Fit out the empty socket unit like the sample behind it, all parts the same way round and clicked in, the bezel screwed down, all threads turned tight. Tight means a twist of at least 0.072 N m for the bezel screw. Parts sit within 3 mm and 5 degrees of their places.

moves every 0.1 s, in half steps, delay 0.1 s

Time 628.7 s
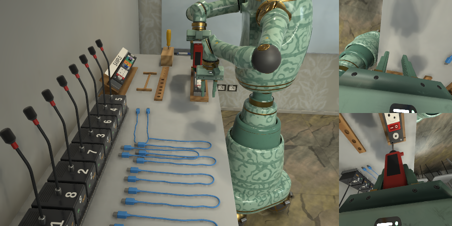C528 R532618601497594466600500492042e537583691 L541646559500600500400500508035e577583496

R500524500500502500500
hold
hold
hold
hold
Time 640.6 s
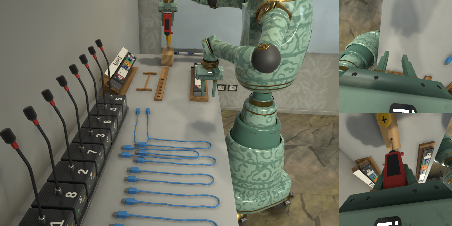C528 R498609735497594465600500492042e570575753 L541646559500600500400500508035e577583496

hold
hold
R500512497
R500526494
R500528494
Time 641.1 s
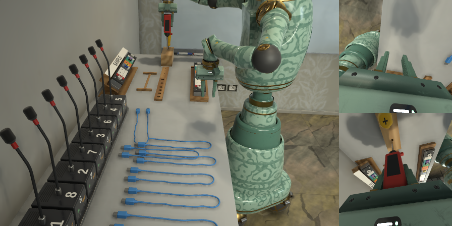C528 R498611735497594466600500492042e570576753 L541646559500600500400500508035e577583496

R502524499
R503522500
R500518500
R500516500
R502522499
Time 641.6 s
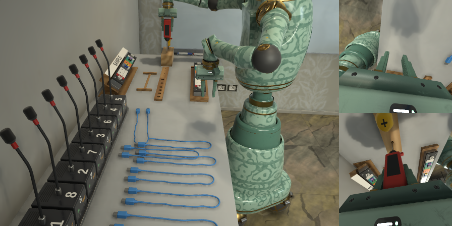C528 R498617734497594466600500492042e571579753 L541646559500600500400500508035e577583496

R502538499
R500558500
R497550500
R502532499
R503520497
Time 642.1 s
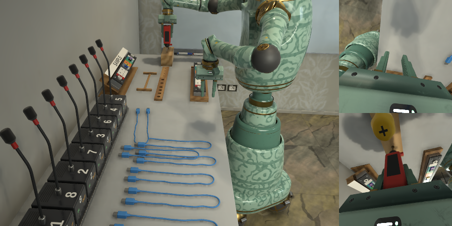C528 R498628735497594466600500492042e571583752 L541646560501600500400500508035e577583496

R502516499498500501500
R499508498
R500502497
hold
hold
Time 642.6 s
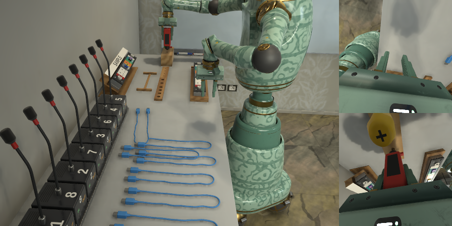C528 R498631735497594466600501492042e572585752 L541646559500600500400500508035e577583496

hold
R500500497497500500526
hold
hold
R501500502
hold
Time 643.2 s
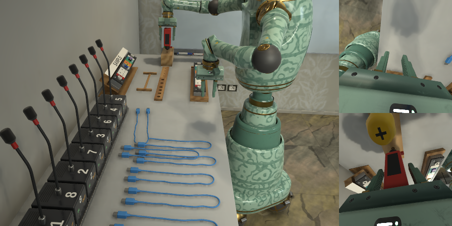C528 R498631734497594465600500492068e572585752 L541646559500600500400500508035e577583496

hold
R501494502
R502482506
R502468512
R503458516
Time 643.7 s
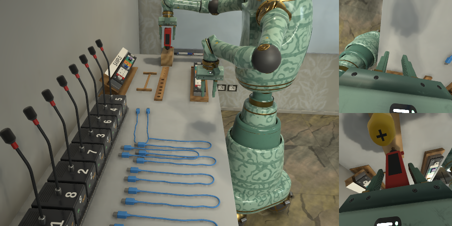C528 R498630735497594465600500492068e572585752 L541646559500600500400500508035e577583496

R503448519
R502440522
R503442516
R504450507
R508448501
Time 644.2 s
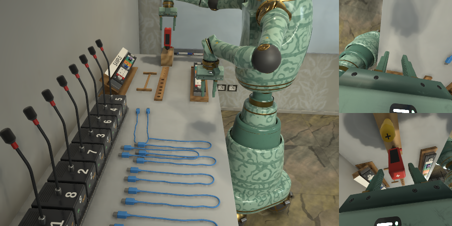C528 R498616740497594465600501492068e571578753 L541646559500600500400500508035e577583496

R520432499
R536430496
R549446496
R549468496500500500500
R539488496
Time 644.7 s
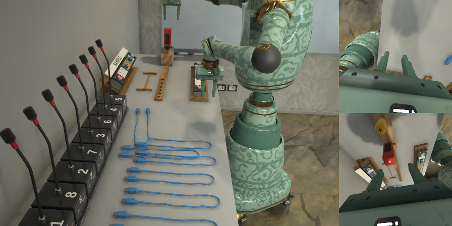C528 R505600739496594465600501492068e576571758 L541646559500600500400500508035e577583496

R523498496
R509500498
hold
hold
hold
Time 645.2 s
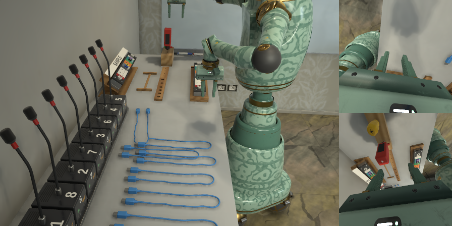C528 R511598739496594465600501492068e581570760 L541646559500600500400500508035e577583496

hold
hold
hold
hold
hold
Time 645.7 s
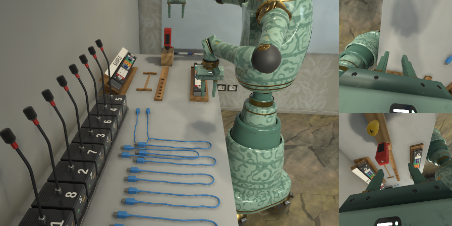C528 R511598739497594465600501492068e581570760 L541646559500600500400500508035e577583496

done
